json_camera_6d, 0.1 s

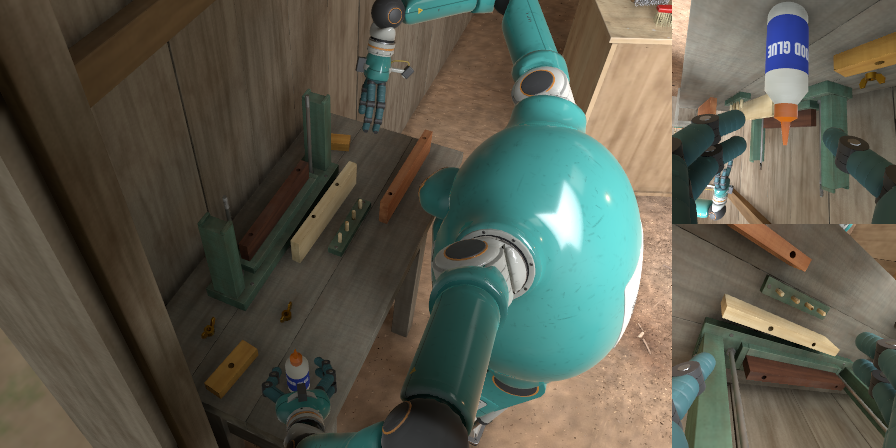R 71 -248 1432, -17 87 46, 12 48 -87, 110, tips 0 -64 146, 12 63 147, -12 63 147. L -68 269 1131, -12 -33 94, -99 9 -10, 60, tips 0 39 145, 12 -38 147, -12 -38 147. Base. Camera 1162, 0 -66 -75
{"right": {"position": [0.071, -0.248, 1.432], "rotation": [0.978, 0.095, 0.188, 0.121, 0.477, -0.870], "gripper": 0.110, "thumb": [0.000, -0.064, 0.146], "index": [0.012, 0.063, 0.147], "middle": [-0.012, 0.063, 0.147]}, "left": {"position": [-0.068, 0.269, 1.131], "rotation": [0.049, 0.941, 0.335, -0.991, 0.088, -0.100], "gripper": 0.060, "thumb": [0.000, 0.039, 0.145], "index": [0.012, -0.038, 0.147], "middle": [-0.012, -0.038, 0.147]}, "base": [0.000, 0.000, 0.000]}

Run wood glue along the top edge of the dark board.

{"right": {"position": [0.071, -0.248, 1.432], "rotation": [0.978, 0.094, 0.187, 0.121, 0.478, -0.870], "gripper": 0.110, "thumb": [0.000, -0.064, 0.146], "index": [0.012, 0.063, 0.147], "middle": [-0.012, 0.063, 0.147]}, "left": {"position": [-0.065, 0.293, 1.136], "rotation": [0.070, 0.920, 0.387, -0.986, 0.122, -0.111], "gripper": 0.061, "thumb": [0.000, 0.039, 0.145], "index": [0.012, -0.038, 0.147], "middle": [-0.012, -0.038, 0.147]}, "base": [0.000, 0.000, 0.000]}
